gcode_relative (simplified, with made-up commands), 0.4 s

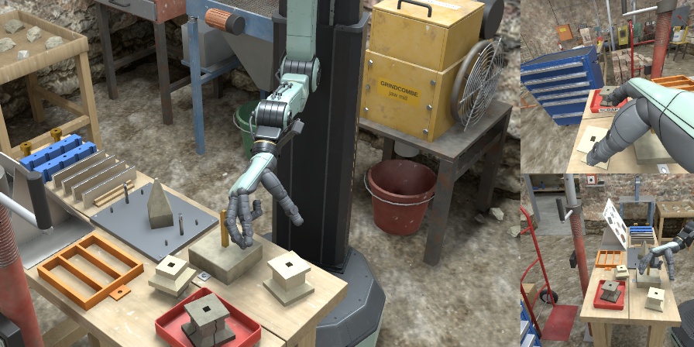R 605 101 141, 43 56 -71, 80 -60 1, 112, tips 20 -10 148, 31 121 151, 8 122 150, -14 48 79. Camera 1648 457 1023, -78 -28 -56, -34 94 0

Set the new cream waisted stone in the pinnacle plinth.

G91 G1 X-8.0 Y5.1 Z-15.5 A0.0 B0.5 C0.1 S112.5
